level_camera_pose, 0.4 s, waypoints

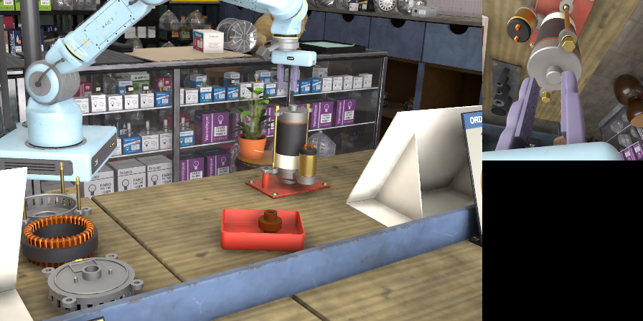R 113 250 1482, 0 100 0, -90 0 43, 24. Base. Camera 527, 1 29 96, 100 -3 0
R528562621500600500410500543024 B500500500

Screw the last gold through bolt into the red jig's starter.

R525562619500600499406499466024
